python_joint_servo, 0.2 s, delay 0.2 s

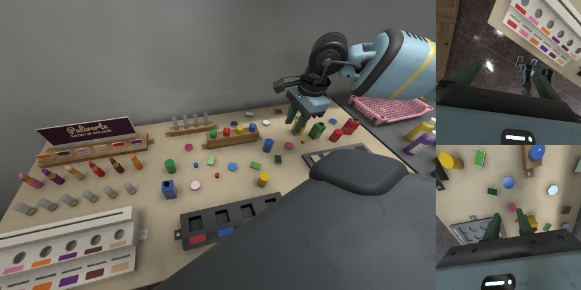R joints 122 88 -89 120 -88 92 -39, 393 -442 903, 1 1 -100, 95 -31 1, 34. L joints 25 101 19 135 -72 92 -132, 335 369 978, 0 0 -100, 0 -100 0, 110. Torso joints 363. Base. Head -32 50. Camera 195 -41 1260, 55 -34 -77, -53 -85 0
right.servo_j([2.135, 1.528, -1.554, 2.094, -1.539, 1.603, -0.686])
right.gripper.move(0.034)
left.servo_j([0.444, 1.771, 0.331, 2.353, -1.256, 1.601, -2.312])
left.gripper.move(0.110)
torso.move(0.363)
base.move(0.000, 0.000, 0.000)
head.move(-0.559, 0.872)

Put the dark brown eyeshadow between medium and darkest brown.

right.servo_j([2.102, 1.394, -1.528, 1.712, -1.564, 1.597, -0.853])
